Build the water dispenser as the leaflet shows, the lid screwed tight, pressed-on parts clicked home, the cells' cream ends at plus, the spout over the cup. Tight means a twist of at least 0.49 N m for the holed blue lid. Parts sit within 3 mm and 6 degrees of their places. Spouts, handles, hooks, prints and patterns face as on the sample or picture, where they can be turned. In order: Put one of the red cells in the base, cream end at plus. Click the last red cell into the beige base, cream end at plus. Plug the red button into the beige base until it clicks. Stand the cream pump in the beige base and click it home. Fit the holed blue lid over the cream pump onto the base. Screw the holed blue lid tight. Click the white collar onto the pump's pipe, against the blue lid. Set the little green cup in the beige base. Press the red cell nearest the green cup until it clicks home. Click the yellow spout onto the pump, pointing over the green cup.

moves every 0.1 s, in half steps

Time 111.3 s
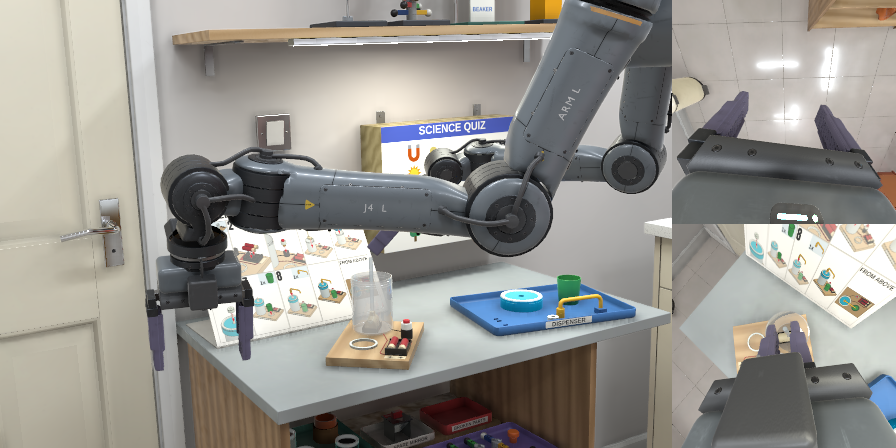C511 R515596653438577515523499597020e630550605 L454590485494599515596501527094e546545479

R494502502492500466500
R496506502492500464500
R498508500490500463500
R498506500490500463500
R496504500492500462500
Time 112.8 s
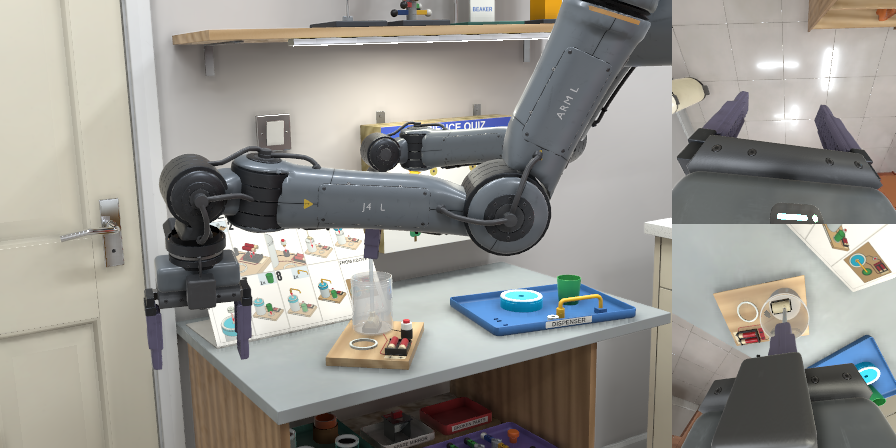C511 R514601653488599503523500597000e596540612 L454590485494599515596501527094e546545479

hold
hold
R512530493
R512520497
R520502507502496500500
R535486522506492502540
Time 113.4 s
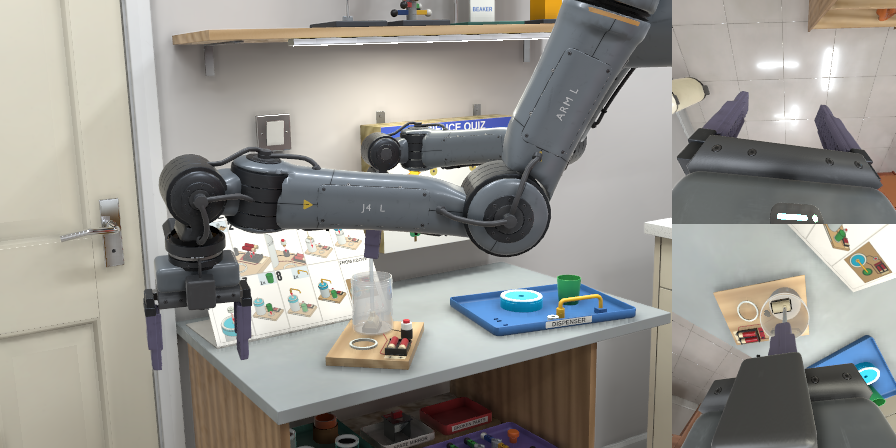C511 R515600653488599503522500598000e597541612 L453590485494599515596502527094e546545479

R562482541510486504540
R578484552514480505540
R596500554518476505540
R604514555518476503540
R607520557516476497540
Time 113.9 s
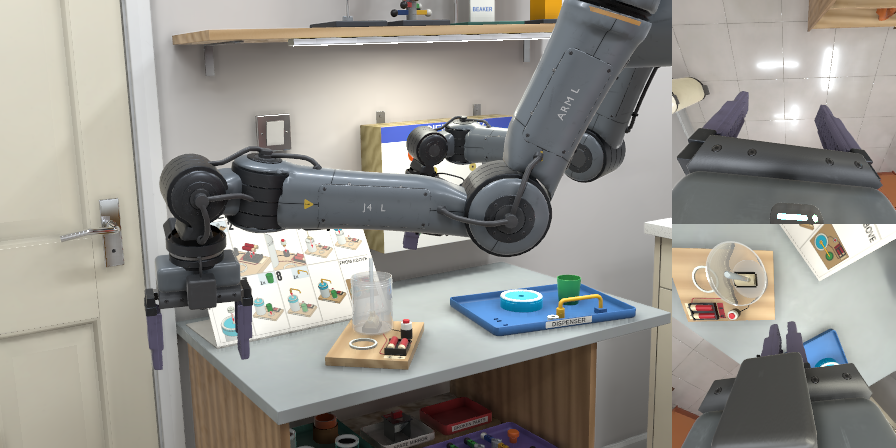C511 R538599667483597514503486599019e616546613 L454590485494599515596501527094e546545479

R606522555514476495540
R606526553510476492540
R608530551505480488540
R604532551499486486532
R604538549495492488500
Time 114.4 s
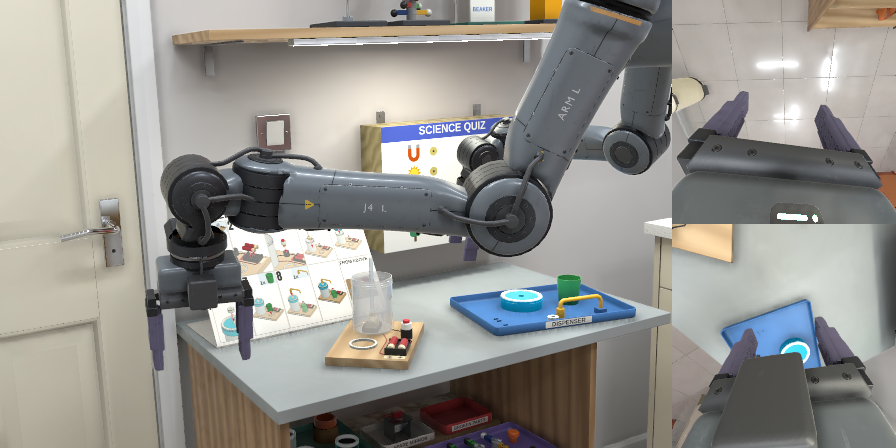C511 R568607681488598518482480596091e638543622 L454590485494599515596501527094e546545479

R604544547489496487500
R600550541485498487500
R582554536482500489500
R567556527484502491500
R541544518488500495500
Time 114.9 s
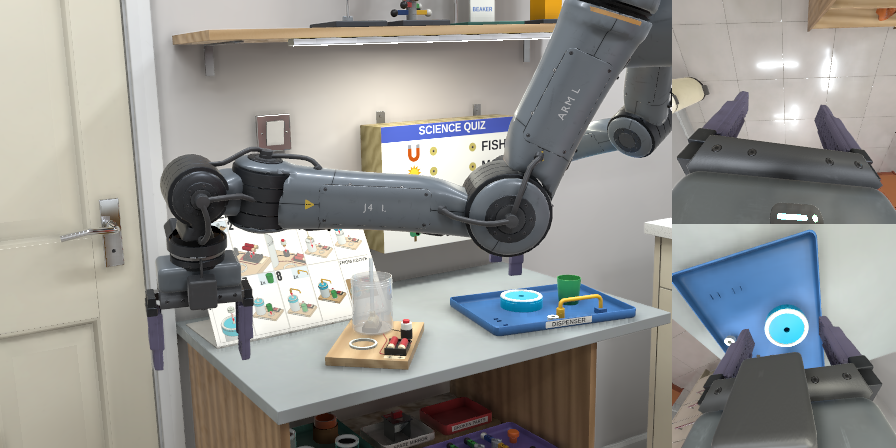C511 R593621692498600504479496598094e642536632 L454590485494599515596501527094e546545479

R522530507492500496500
R508514502
hold
R500500500500500500500
hold
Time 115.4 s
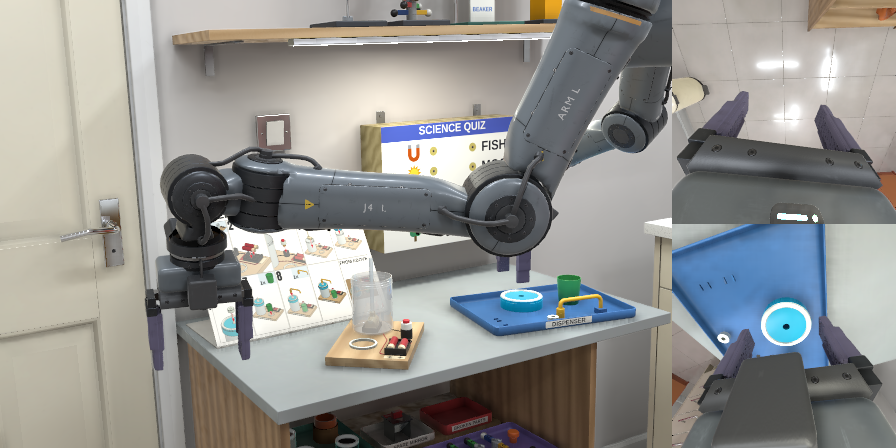C511 R596625693500600500479500598094e640535634 L454590485494599515596501527094e546545479

hold
R494510500
R490524498
R486540495
R484550497
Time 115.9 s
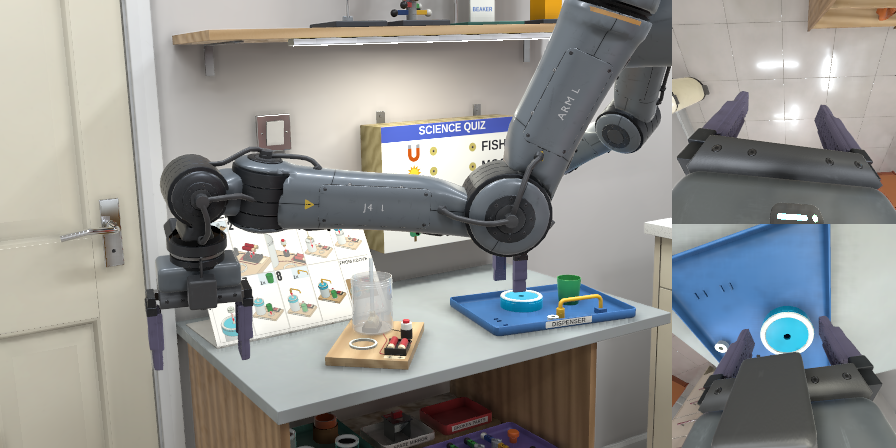C511 R593632693500600500479500598094e637535634 L454590485494599515596501527094e546545479

R490550498
R500546500
R510536502
R514524503
R514514503
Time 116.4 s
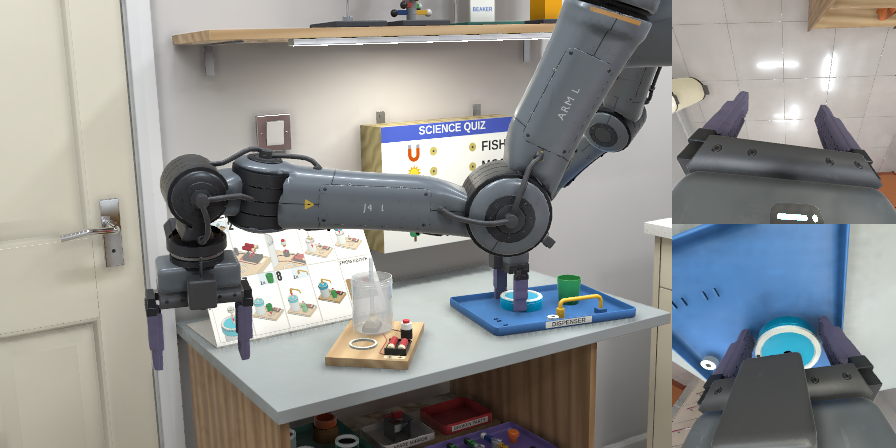C511 R595642693500600500478500598094e631534636 L454590485494599515596501527094e546545479

R510508502
hold
hold
R500500500500500500460
R502500500500500500460
R500500500500500500460
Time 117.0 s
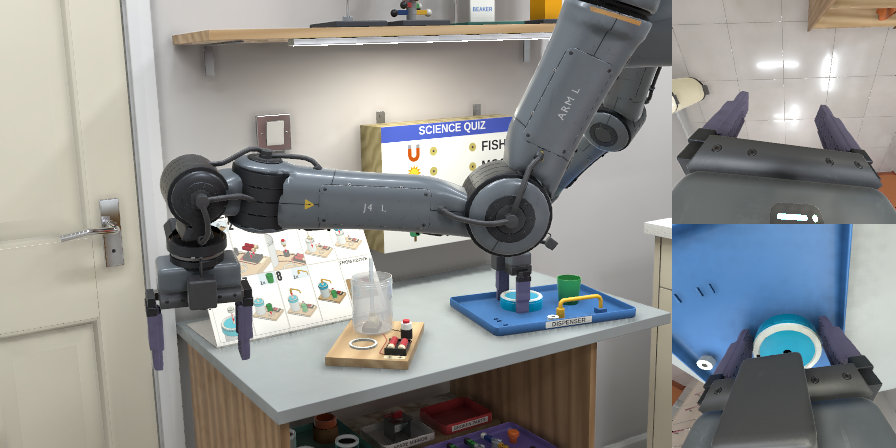C511 R596642693500600500479500598093e631534636 L454590485494599515596501527094e546545479

hold
R500500500500500500490
R500500500500500500490
R500500500500500500490
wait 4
R500490500
R496476500502498500500
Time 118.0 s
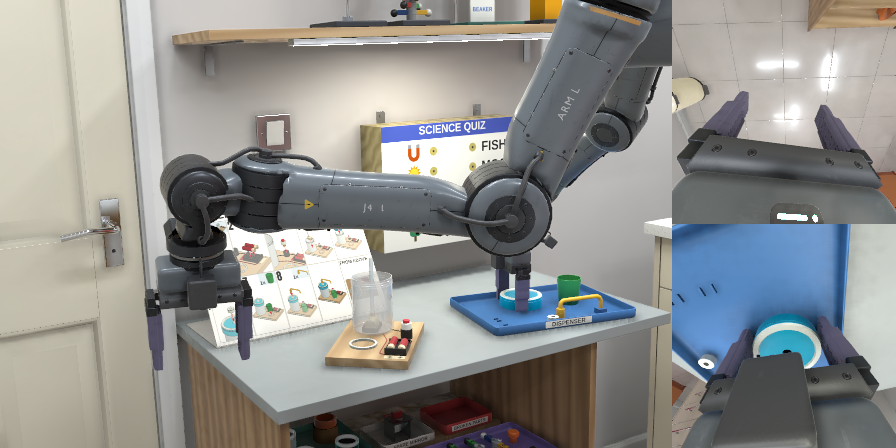C511 R595640693500600501478499598091e632534636 L454590485494599515596501527094e546545479

R488456497510496502500
R472438491518492507500e564520463
R453428482524488509500e564520455
R433426475527486513500
R415428468529484515500
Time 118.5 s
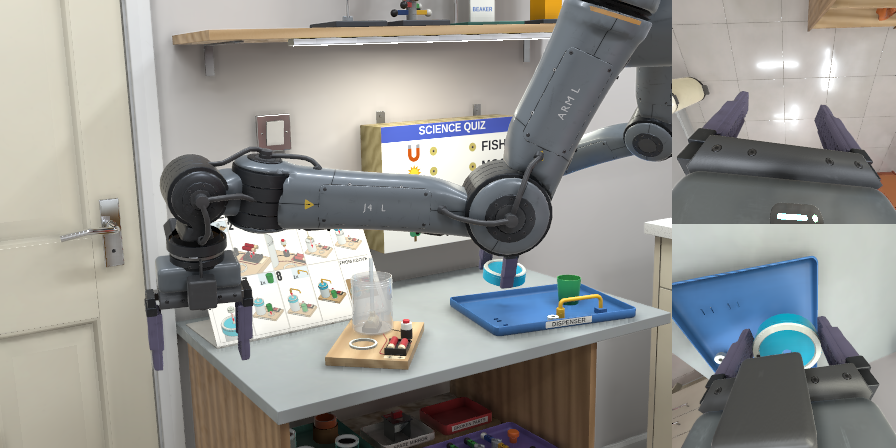C511 R583622689490597521470477593091e648538627 L454590485494599515596501527094e546545479

R408434462527484515500
R402438455521484515500
R398442453515482515500
R398446453510482510500
R398448451502484506500
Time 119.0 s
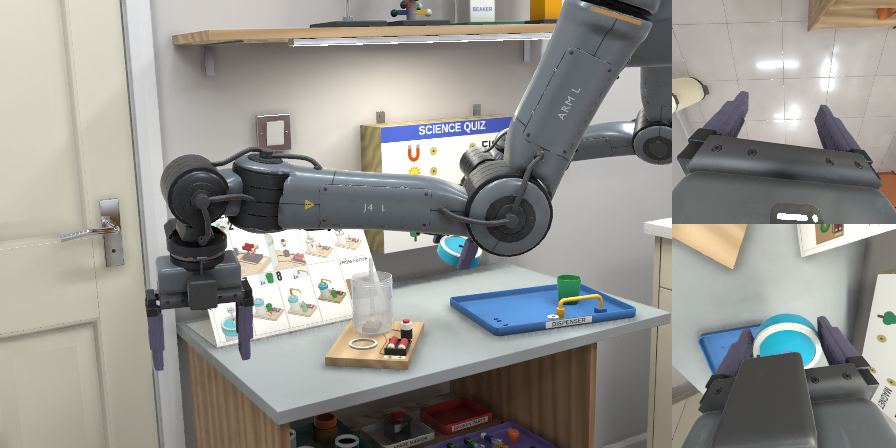C511 R555606676475591533459459582091e649539624 L454590485494599515596501527094e546545479

R398452449496486504500
R398456449490488500500
R400462447482492493500
R400466445479498487500e348514459
R403474443477500481500e338494456
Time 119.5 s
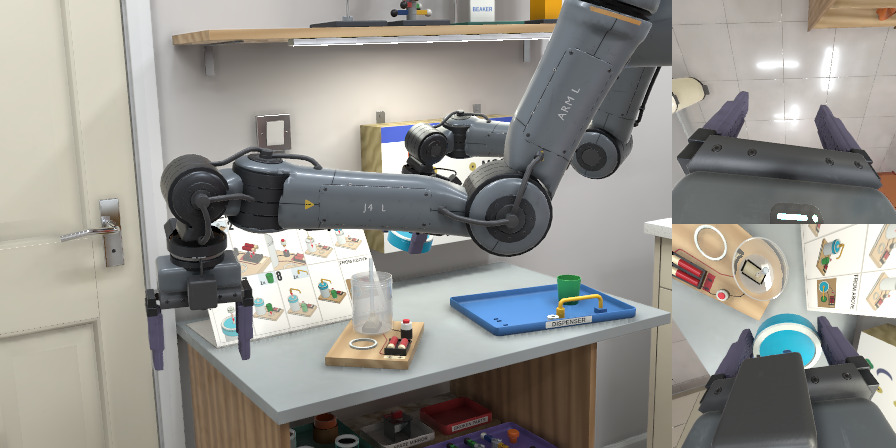C511 R527595662478596517452474583091e619544618 L454590485494599515596501527094e546545479

R407484444477498477500e345472471
R418496450479498475500
R434508459483500475500
R457514472489500481500
R481516485492500490500
